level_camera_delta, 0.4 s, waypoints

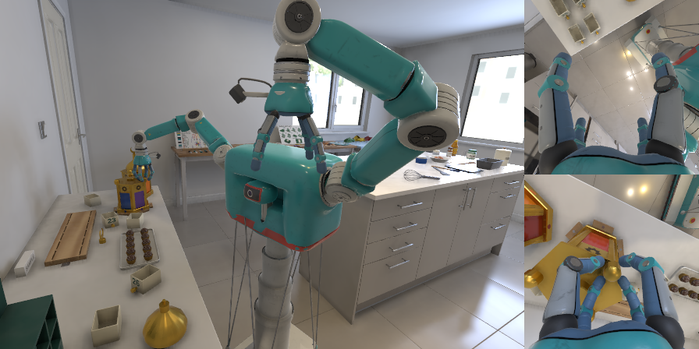R -597 404 1300, 0 100 1, 7 1 -100, 31, tips 0 -23 123, 23 0 123, 0 22 123, -22 0 123. L 46 94 452, 0 100 0, -71 0 70, 126, tips 0 73 123, 73 0 123, 0 -73 123, -73 0 123. Base. Camera 577, 1 27 96, 100 -4 0

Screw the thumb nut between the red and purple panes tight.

R500499500500402499502t500500500i500500500m500500500r500500500 L500500500 B500500500
